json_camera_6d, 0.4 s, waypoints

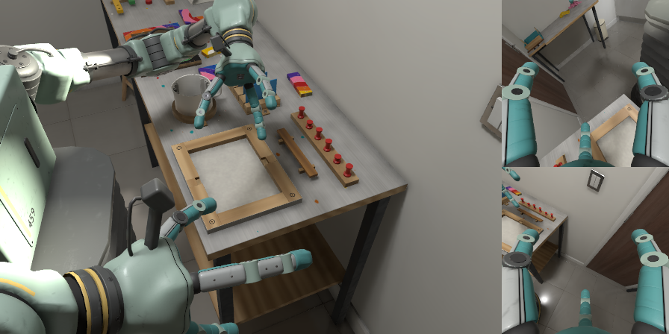R -11 105 447, 71 -3 70, 50 73 -47, 142, tips 0 -82 147, 71 41 147, -71 41 147. L -13 -86 774, 8 95 -29, -99 5 -11, 142, tips 0 82 147, 71 -41 147, -71 -41 147. Base. Camera 790, 1 -70 -72
{"right": {"position": [-0.011, 0.105, 0.447], "rotation": [0.494, -0.685, -0.536, 0.495, 0.728, -0.474], "gripper": 0.142, "thumb": [0.000, -0.082, 0.147], "index": [0.071, 0.041, 0.147], "middle": [-0.071, 0.041, 0.147]}, "left": {"position": [-0.013, -0.086, 0.774], "rotation": [0.087, -0.297, -0.951, -0.993, 0.050, -0.106], "gripper": 0.142, "thumb": [0.000, 0.082, 0.147], "index": [0.071, -0.041, 0.147], "middle": [-0.071, -0.041, 0.147]}, "base": [0.000, 0.000, 0.000]}

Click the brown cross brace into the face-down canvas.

{"right": {"position": [-0.012, 0.105, 0.447], "rotation": [0.493, -0.685, -0.536, 0.496, 0.727, -0.475], "gripper": 0.142, "thumb": [0.000, -0.082, 0.147], "index": [0.071, 0.041, 0.147], "middle": [-0.071, 0.041, 0.147]}, "left": {"position": [-0.012, -0.087, 0.777], "rotation": [0.117, -0.285, -0.951, -0.990, 0.046, -0.135], "gripper": 0.137, "thumb": [0.000, 0.074, 0.147], "index": [0.064, -0.037, 0.147], "middle": [-0.064, -0.037, 0.147]}, "base": [0.000, 0.000, 0.000]}
